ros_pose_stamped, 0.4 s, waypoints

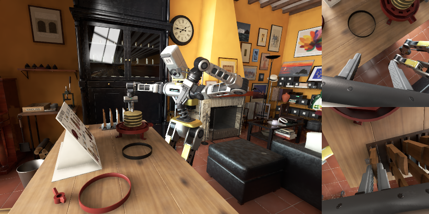R 381 -244 142, 0 0 -100, 94 -33 0, 10. L 404 332 306, 20 -43 -88, -91 -42 0, 62. Base. Camera 998 864 425, -64 -74 -20, -76 65 2
right_pose: {position: {x: 0.3812, y: -0.2436, z: 0.1423}, orientation: {x: -0.816, y: -0.578, z: 0.002, w: 0.000}}
right_gripper: {position: 0.0098}
left_pose: {position: {x: 0.4040, y: 0.3323, z: 0.3058}, orientation: {x: 0.819, y: -0.521, z: 0.203, w: 0.132}}
left_gripper: {position: 0.0618}
base: {forward: 0.0000, left: 0.0000, turn_left: 0.000}

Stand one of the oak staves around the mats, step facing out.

right_pose: {position: {x: 0.3801, y: -0.2197, z: 0.2052}, orientation: {x: -0.842, y: -0.539, z: 0.001, w: 0.000}}
right_gripper: {position: 0.0000}
left_pose: {position: {x: 0.4039, y: 0.3323, z: 0.3059}, orientation: {x: 0.819, y: -0.521, z: 0.203, w: 0.132}}
